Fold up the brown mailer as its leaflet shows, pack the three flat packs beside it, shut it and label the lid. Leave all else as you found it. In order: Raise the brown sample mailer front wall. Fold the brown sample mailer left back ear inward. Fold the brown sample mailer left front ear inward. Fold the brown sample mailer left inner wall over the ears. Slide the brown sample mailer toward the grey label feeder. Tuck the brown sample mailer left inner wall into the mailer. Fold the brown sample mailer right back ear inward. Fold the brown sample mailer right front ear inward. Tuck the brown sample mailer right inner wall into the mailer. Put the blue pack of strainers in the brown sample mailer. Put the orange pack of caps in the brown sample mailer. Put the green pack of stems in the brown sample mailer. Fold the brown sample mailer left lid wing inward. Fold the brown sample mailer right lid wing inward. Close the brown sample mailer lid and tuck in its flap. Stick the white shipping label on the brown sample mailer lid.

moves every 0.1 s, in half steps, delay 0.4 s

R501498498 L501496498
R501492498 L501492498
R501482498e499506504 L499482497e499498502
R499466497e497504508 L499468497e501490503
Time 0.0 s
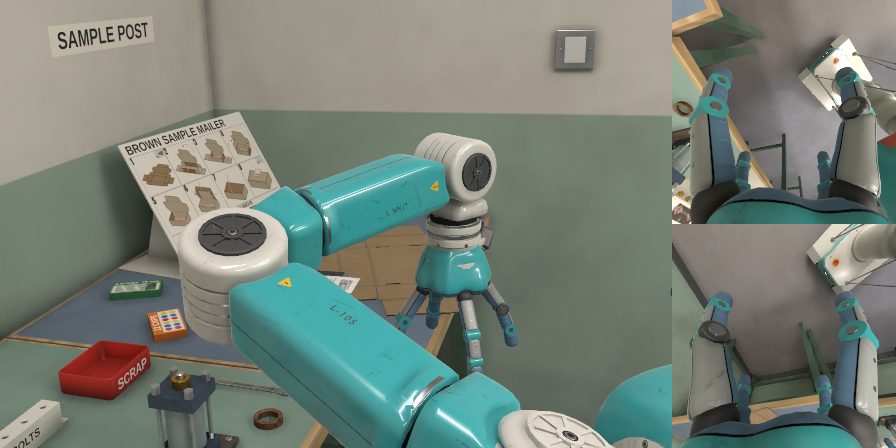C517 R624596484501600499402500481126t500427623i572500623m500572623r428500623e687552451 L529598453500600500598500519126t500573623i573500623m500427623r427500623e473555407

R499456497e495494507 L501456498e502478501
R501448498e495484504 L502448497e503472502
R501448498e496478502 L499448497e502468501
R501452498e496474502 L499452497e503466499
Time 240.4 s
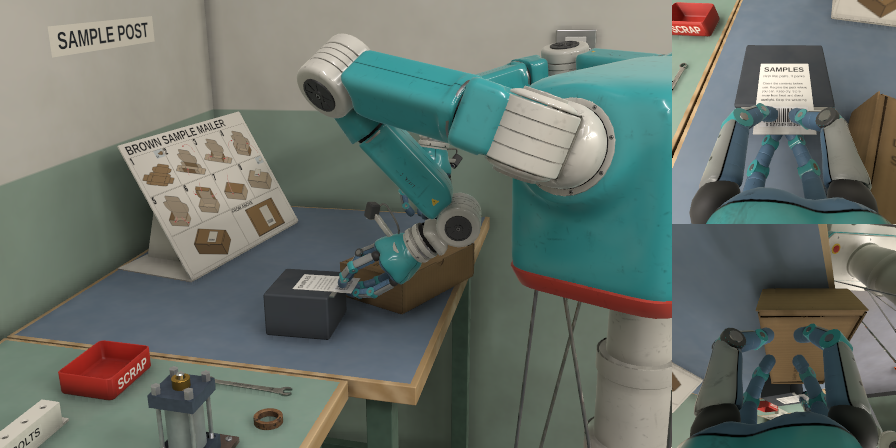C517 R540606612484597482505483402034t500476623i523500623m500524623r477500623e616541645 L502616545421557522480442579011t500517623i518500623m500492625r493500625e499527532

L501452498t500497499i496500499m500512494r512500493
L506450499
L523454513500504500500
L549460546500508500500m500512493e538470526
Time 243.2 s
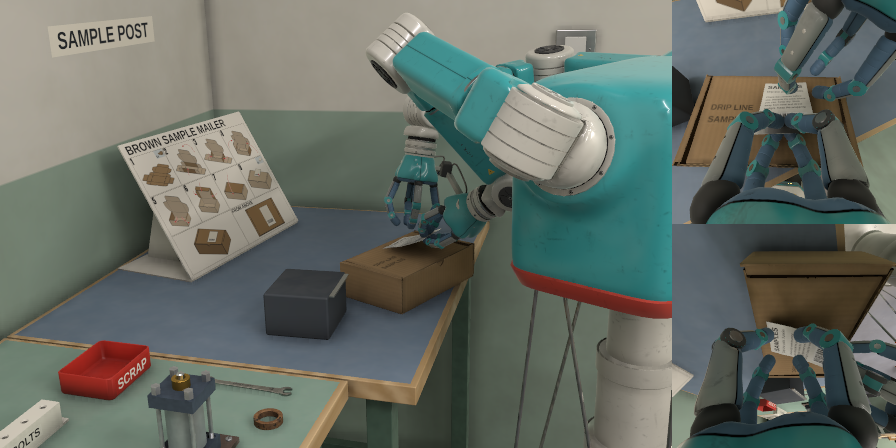C517 R530608600484597482505483402034t500476623i523500623m500524623r477500623e605542638 L539610586440558555517442580003t500510620i509500620m500494623r495500623e525523550

Li497501498
Li496501498
Rt500498501i502500501 Li496501498
Ri503500501 Li496501498
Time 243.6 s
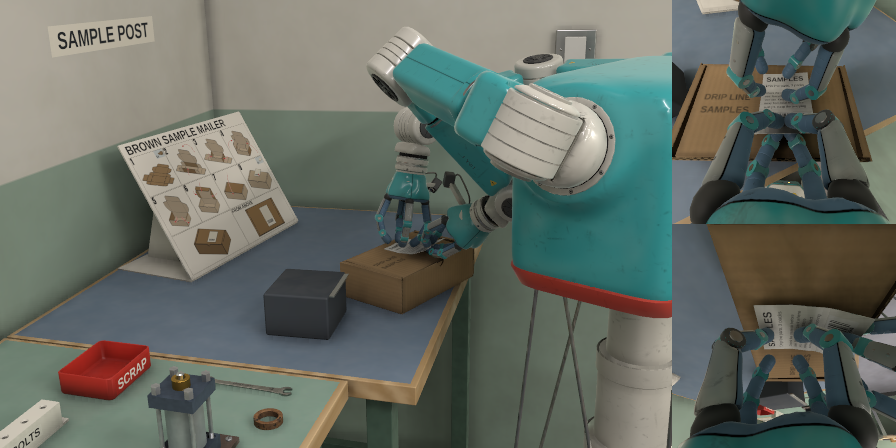C517 R527614594484597482505483402033t500477623i523500623m500524623r477500623e600546633 L540614585440558555517442580003t500510620i509500620m500494623r494500623e525527551

Rt500497502 L500496500t500499500i498501499m500506497r507500497
Ri504500501 Lt500501500i500500499m500501500r501500500
L500494500t500502500i502500500m500498500r498500500
R501508498i504500502 L500494500t500503500i503500500m500498500r497500500
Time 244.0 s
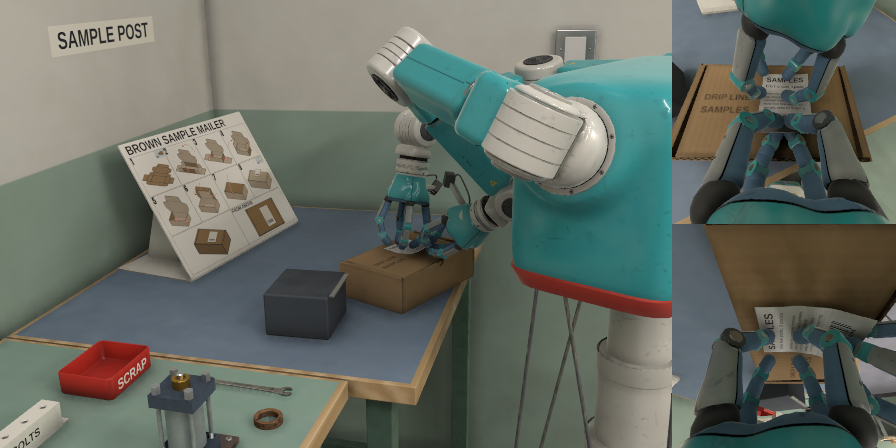C517 R527615594483597483505483402033t500478622i522500622m500524623r476500623e600546633 L540614585440558555518442580003t500510620i509500620m500494623r494500623e525527551

Rt500496502i504500502 L501494498t500504500i504500500m500497499r496500499
L504494498t500509501i510500501m500489499r487500499
Rt500495502i505500502 L508492496t500512502i512500503m500485500r479500499
L514492490498502499500t500509502r478500498
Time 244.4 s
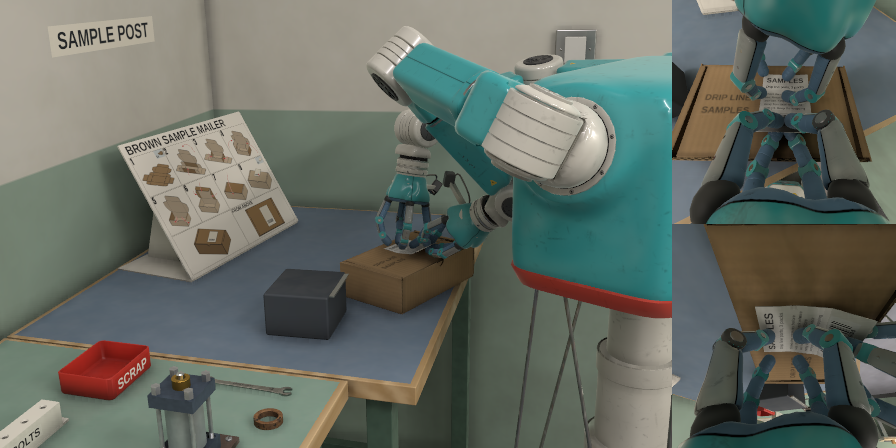C517 R527615594483597483505484401032t500478622i522500622m500524623r477500623e600546633 L540613585440558555518442580005t500511620i510500620m500492624r493500624e525527551

Rt500494502i505500502 L519492484495502494500r482500497
Rt500493503 L526492476491500489500t500502501i503500501r493500499
Rt500492503 L520486470484500484500i502500501
Ri505500502 L512478462477500477500r504500502
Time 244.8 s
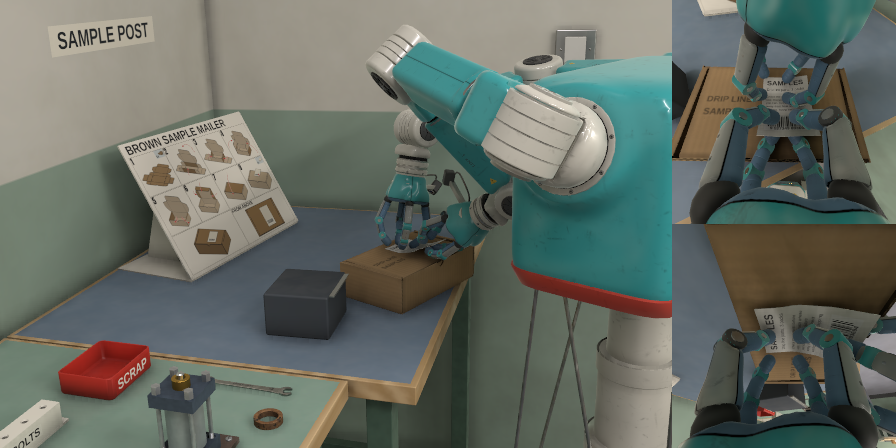C517 R527615594484597483505483402031t500479622i523500623m500524623r477500623e600546633 L540612585439557555517442580021t500519621i517500621m500484623r484500623e525527551

Rt500491503 L486466447473500472500r506500501
L452450426474500470500e403428404
R502500501t500490503 L422440422473500472500e393418366
R502486501 L405436437473500472500e401424337
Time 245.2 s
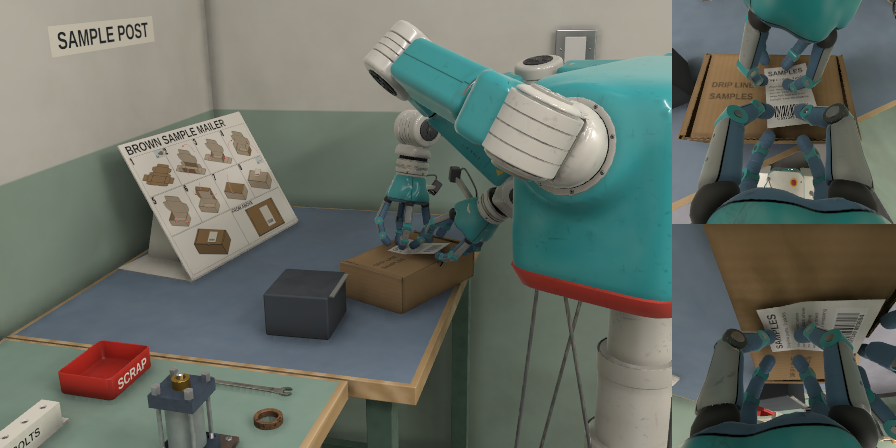C517 R527615594483597483505483402031t500479622i523500623m500524623r477500623e600546633 L544611580444565551514447583035t500524623i523500623m500476624r469500622e523524549

R507478497t500491502 L402438448473500472500e423438329
R516476487t500498500i499500499 L419444442476500474500e449458341
R529482476t500505499i497500499 L444458447482500480500e470478380
R538490466t500507498i496500499 L474478470
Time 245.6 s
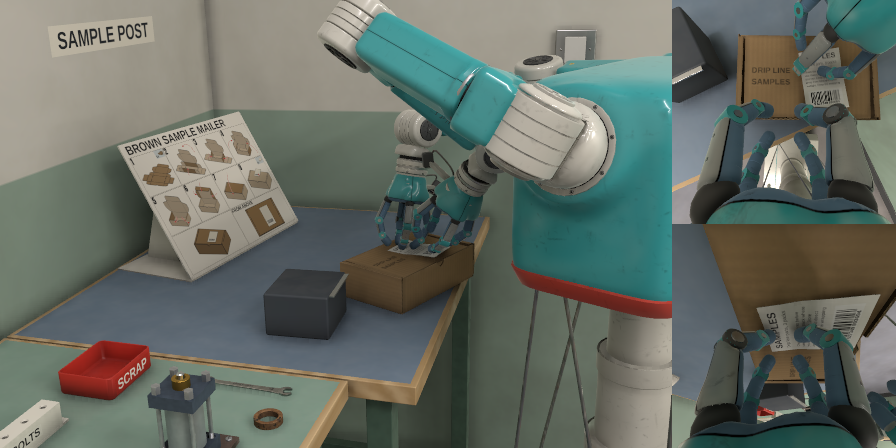C517 R527614594484597483505483402033t500477623i524500624m500524623r477500623e600546633 L535602565460584536504462593035t500524623i524500623m500476624r474500623e504510530

R537502467i497500499
R527510478
R515518486
R506524492 L499498497500500500500
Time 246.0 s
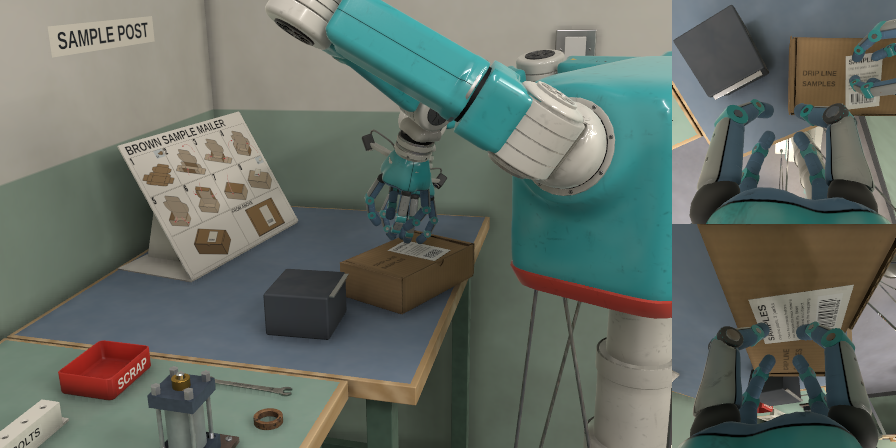C517 R529611592484597483505483402040t500470625i527500624m500524623r477500623e601543635 L520592555476595522498477597035t500524623i524500623m500476624r475500623e491500496

R502522497
hold
R502498497
R502482497498500499500t500498501 L500498500
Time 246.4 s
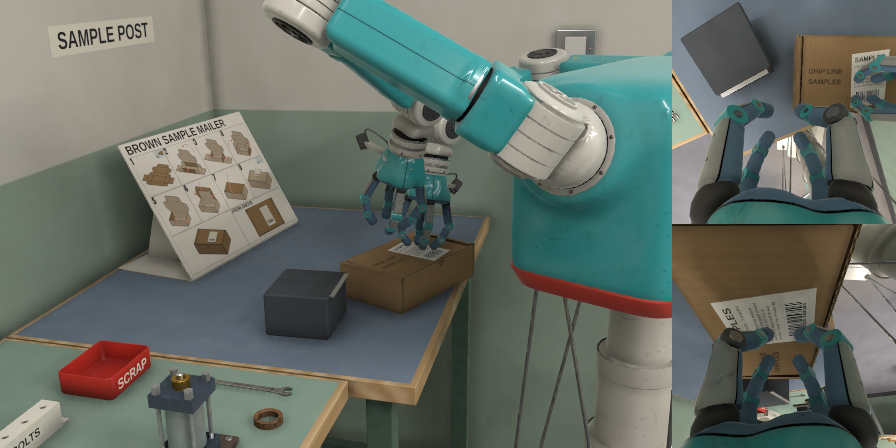C517 R535613586484597482505483402034t500476623i524500623m500524623r477500623e602544636 L518591553478596520498480598035t500524623i524500623m500476624r475500623e491500495

R513456513t500498501
R536428544
R556420567
R567432582t500501500
